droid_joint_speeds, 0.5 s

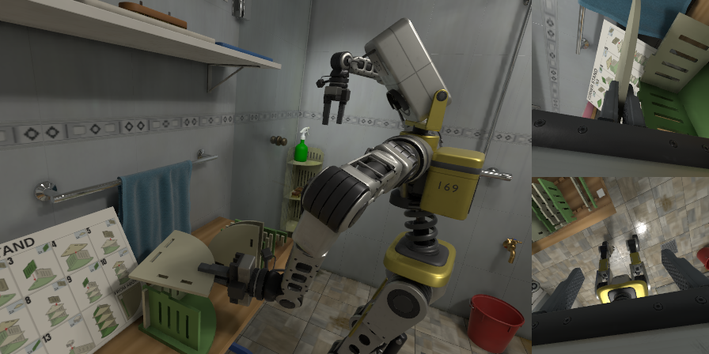R joints 147 24 -109 95 -39 94 -117, 348 -77 521, 0 0 -100, 0 -100 0, 110. L joints 29 92 -99 109 -61 -79 72, 340 536 184, 92 40 -1, 4 -11 -99, 7. Torso joints 448. Base. Camera -108 928 602, 57 -77 -28, -79 -61 8

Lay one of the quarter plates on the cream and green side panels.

[0.00, 0.00, 0.00, 0.00, 0.00, 0.00, 0.00, 0.00, -0.13, -0.17, -0.10, -0.43, -0.39, -0.04, 0.20, 1.00, 0.000, 0.000, 0.000, 0.000]
